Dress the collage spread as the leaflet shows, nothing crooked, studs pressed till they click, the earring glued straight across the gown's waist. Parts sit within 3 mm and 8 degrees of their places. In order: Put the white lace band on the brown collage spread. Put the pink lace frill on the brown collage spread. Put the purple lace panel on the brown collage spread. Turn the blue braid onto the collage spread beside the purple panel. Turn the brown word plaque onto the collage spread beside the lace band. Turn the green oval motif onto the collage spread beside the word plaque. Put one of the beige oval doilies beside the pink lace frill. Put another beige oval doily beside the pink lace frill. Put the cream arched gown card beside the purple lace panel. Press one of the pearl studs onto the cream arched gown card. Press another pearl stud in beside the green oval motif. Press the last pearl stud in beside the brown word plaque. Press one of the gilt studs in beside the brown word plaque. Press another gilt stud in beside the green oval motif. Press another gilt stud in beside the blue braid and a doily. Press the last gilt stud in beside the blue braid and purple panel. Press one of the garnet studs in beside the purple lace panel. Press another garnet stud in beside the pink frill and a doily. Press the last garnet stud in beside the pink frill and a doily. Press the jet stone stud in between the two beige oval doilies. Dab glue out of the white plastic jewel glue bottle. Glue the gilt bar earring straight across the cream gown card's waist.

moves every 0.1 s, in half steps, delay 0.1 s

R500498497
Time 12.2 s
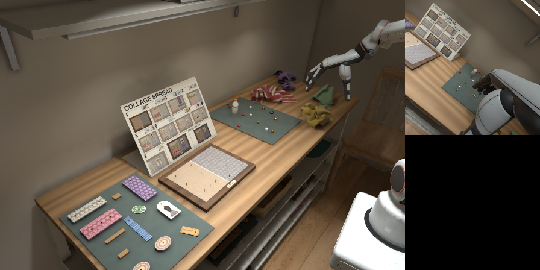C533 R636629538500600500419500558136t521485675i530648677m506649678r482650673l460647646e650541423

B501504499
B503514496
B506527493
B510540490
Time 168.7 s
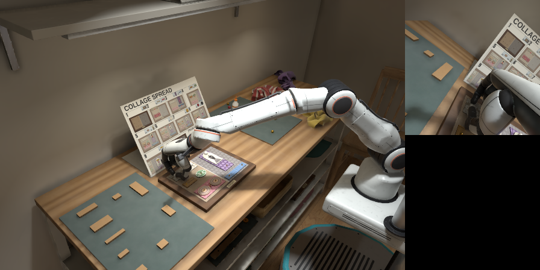C533 R481690469500600500425500567000t524552655i526580658m509564589r486561579l468560572e609600463

Rt501505497i501494497
Rt499499500i498500500
Rt499498500i496502500
Rt500497500i499503500
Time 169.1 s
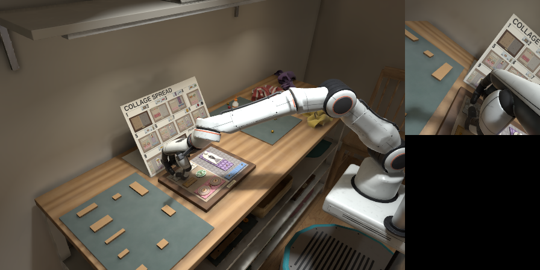C533 R481689469500600500426500567000t523552655i526581658m509564589r486561579l468560572e609600463

Rt500497500
Rt500496500i499504500
Rt500498500i499503499m500499506r500499502l500499502
Rt501499500m500499508r500497509l501497507
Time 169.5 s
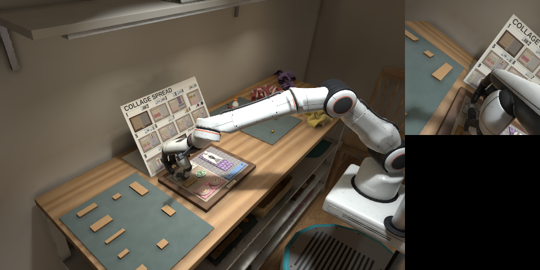C533 R481689469500600500426500567005t523548655i525585658m509564589r486561579l468560572e609600463

Ri500500499m500500508r500498506l502495507
R503494502m500500504r500498509l501498507
R508476506m500500503r500499507l500500504
R518460512m500500503l500501504
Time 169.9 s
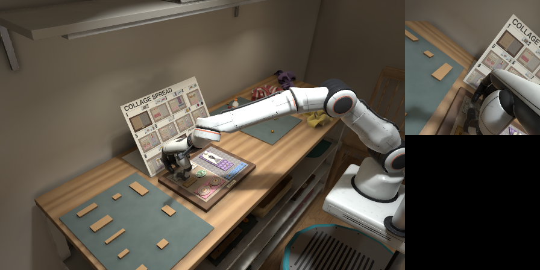C533 R481689469500600500426500567005t524548655i525586657m509563598r486558589l469556580e609600463

R544462532500498500500m500500503
R566480552500494500500m500500503r500500501l501500502
R580492564500494500500m500500503
R585496567498494499500m500500503l501499501
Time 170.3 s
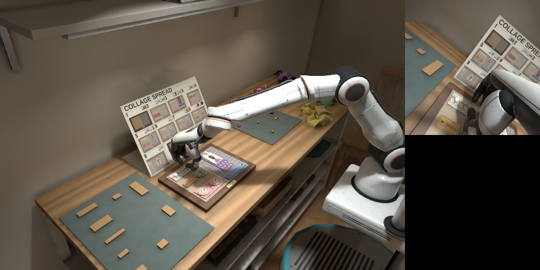C533 R491683478499600500424499565005t524548655i525586657m509562601r486558593l469556584e618591466

R585498567498494499500m500500503
R587498568
R585498567501496498500m500500502
R585498567501494498500
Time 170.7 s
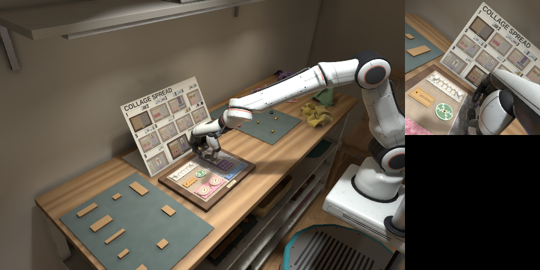C533 R510683493499600500421499562005t524548655i525586657m509562604r486557593l470555584e633579472

R585500567499494497500
R586500570499494497500
R584498569501494498500
R585498567500496500500
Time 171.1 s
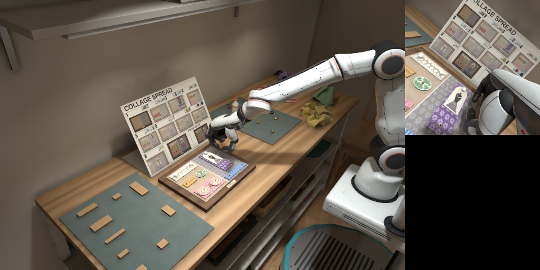C533 R528683508499600500418499557005t524548655i525586657m509562605r486557593l470555584e647573476

R585498567498496499500
R585500567499494497500
R585500567501494498500
R584500569501496498500
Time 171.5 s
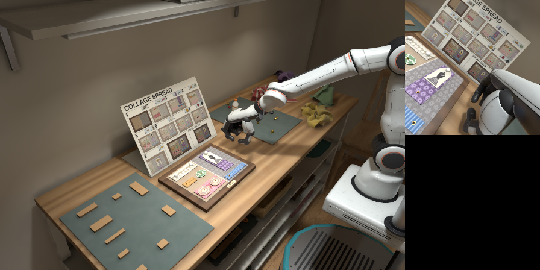C533 R546683522499600500416499554005t524548655i525586657m509562605r486557593l470555584e660569477

R582498568501496498500
R582498565501494498500
R582500565501494498500
R582500565499494497500
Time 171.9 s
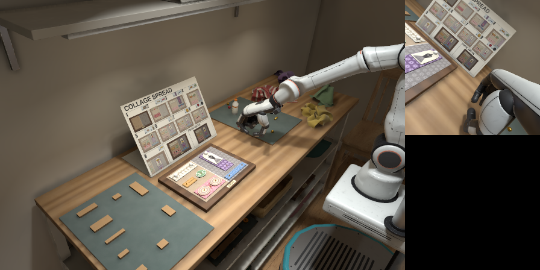C533 R563683537498600500414499550005t524548655i525586657m509562605r486557593l470555584e669568476

R583500566499494497500
R582500568501494498500
R582502565501494498500
R577504562501494498500
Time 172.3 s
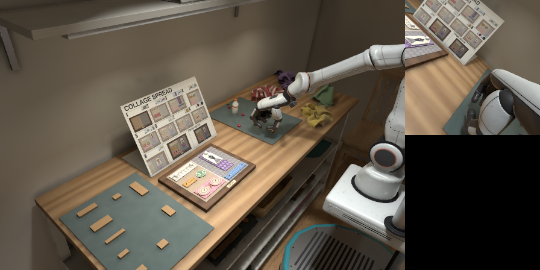C533 R581684551498600500411499546005t524548655i525586657m509562605r486557593l470555584e673567475

R561506549
R542510534499498497500
R522510517
R508506506502498497500
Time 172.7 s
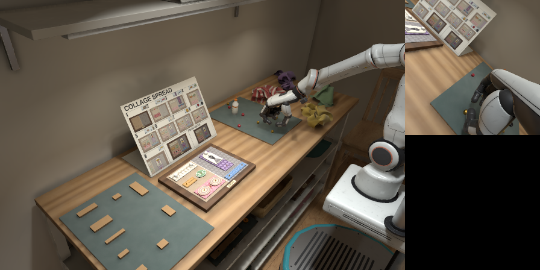C533 R593685561498600499410499544005t524548655i525586657m509562605r486557593l470555584e674567477

hold
hold
hold
hold
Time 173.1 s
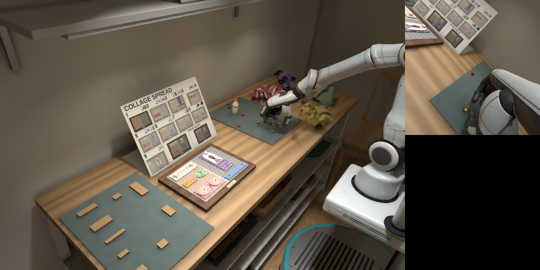C533 R593685561499600500410499544005t524548655i525586657m509562605r486557593l470555584e673568478

R499500497
hold
hold
hold
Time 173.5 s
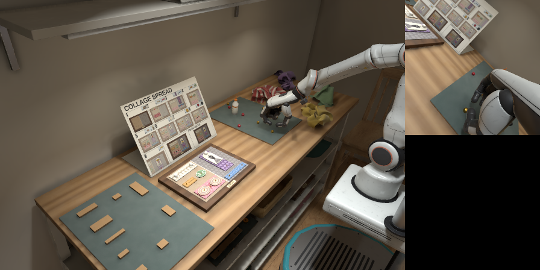C533 R593686561500600501410499544005t524548655i525586657m509562605r486557593l470555584e673568478

R502516501
R502532501
R502536501
R502528501
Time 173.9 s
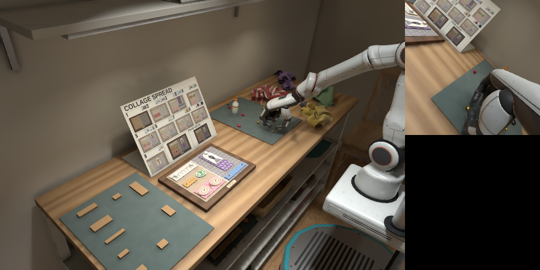C533 R593690561500600500410500543005t524548655i525586657m509562605r486557593l470555584e672568480

R502520501
R502514501
R501508498
hold
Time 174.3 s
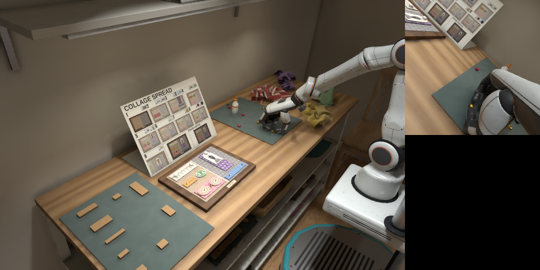C533 R593695561500600500410500544005t524548655i525586657m509562605r486557593l470555584e670568483

hold
hold
Rt500505500i501494500
hold
hold
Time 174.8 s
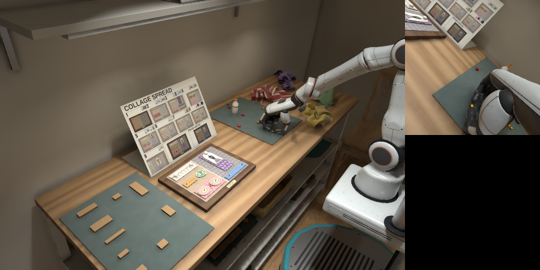C533 R593695561500600500410499544001t524550655i526583657m509562605r486557593l470555584e670568483

Rt500499499i500499499
Rt500502498i500496498m500500499r500500499l500500499
Rt501505497i501493496m500500495r500500496l501501497
Rt501508497i501491496l501501496
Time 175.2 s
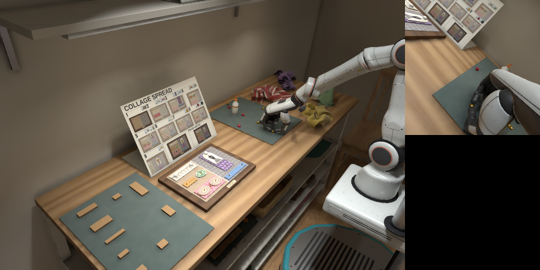C533 R593695561500600500410499544000t524551654i526581657m509562605r486557593l470555584e670568483

Rt501508497m500500495r500500496l501501496
Rt501509496m500500495r500500496l501501496
Rt501508497i501493497r500500496
Rt501505498i501496498m500500496r500501496l500501497
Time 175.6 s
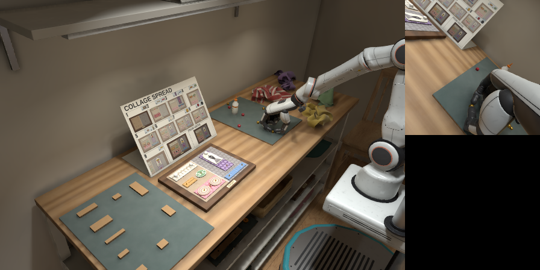C533 R593695561500600500410499544000t524551654i526580656m509562598r486557587l470557579e670568483

Rt501504498i501497498m500500496r500501496l500501497
Rm500500496r500501496l500501497
R499488497m500501496r499501497l500501497
R498466496r499501498
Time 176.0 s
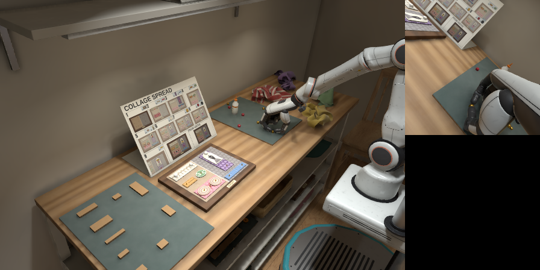C533 R593695561500600500410499544000t524551654i526580656m510562593r486558583l470558575e670568483

R483450482499502502500i500496499m500501498r499502498
R460450459t500505498
R439464440498502499500t501506498i501495498m500501499r500502498l500501499
R429484430t501507497i501494497m500501499
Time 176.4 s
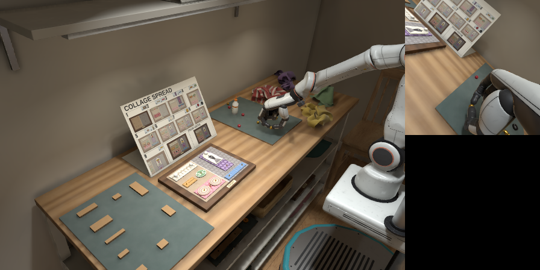C533 R587685555499600500411499545000t524551654i526580657m510563590r485560581l469559573e673567477

R423494424500502500500i501493497
R425498422500504500500t501508496i501492496
R422498418499504502500t501509496
R425498422i502491496
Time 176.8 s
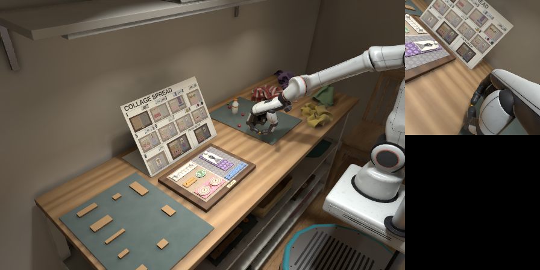C533 R571684539501600500412500547000t524552655i526580657m510564590r486561580l469560572e673567474

R424498420499502502500
R426498421499504502500
R423498421
R423498421498504503500
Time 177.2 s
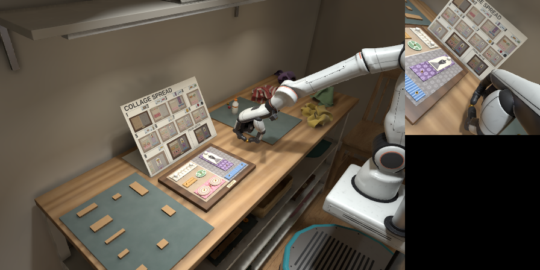C533 R554684521501600500413500549000t524551655i526579657m510564590r486561580l469560572e668568475

R425500422
R425500422499502502500
R426500424499502502500
R426498424499504502500
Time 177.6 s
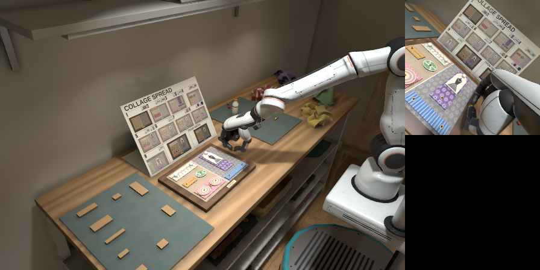C533 R537684504501600500414500551000t524551655i526579657m510564590r486561580l469560572e658570475

R426498424
R425498422501502503500
R426498424501502503500t502510495m500500499
R426498424499502502500
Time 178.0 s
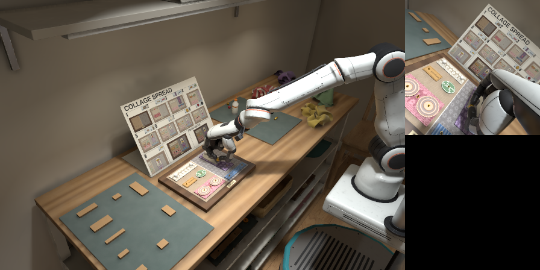C533 R520684487501600500415500553000t524551655i526579657m510564590r486561580l469560572e645574472

R426498424498502503500
R428498425498504503500
R429496426
R430496429501502503500
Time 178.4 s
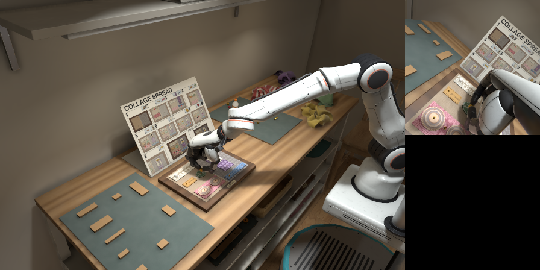C533 R506684472500600500416500555000t524552655i526579657m510564589r486561580l469560572e631580467

R441502441501502503500
R460512459
R480512479499500502500
R494504491
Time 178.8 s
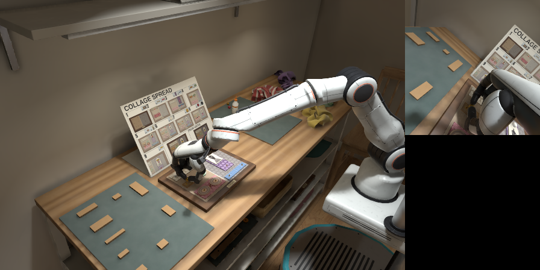C533 R493685459500600500417500556000t524552655i526579657m510564589r486561580l469560572e620589461

Rt503509496i501493496
Rt502506498i500495498
R503498502t502505498i500496498
Rm500500501
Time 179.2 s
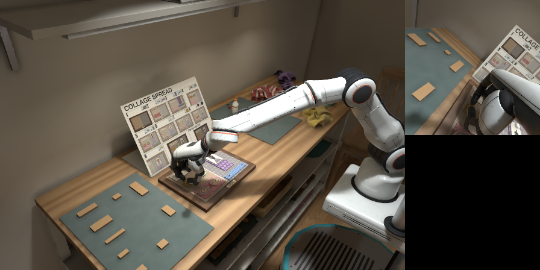C533 R492686458500600500417500556000t525551655i526579657m510564589r486561580l469560572e619590461

hold
R503496502l501499501
hold
hold
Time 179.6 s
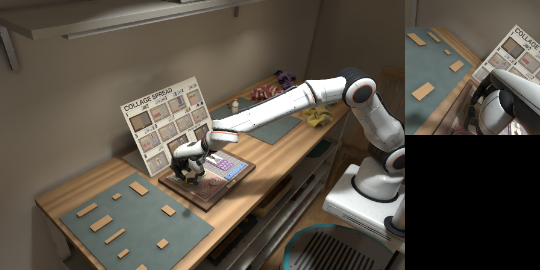C533 R492686459500600500417500556000t525551655i526580657m510564589r486561580l469559573e619590461

hold
R503500499
R503504499
R503506499
R503506499
R503504499
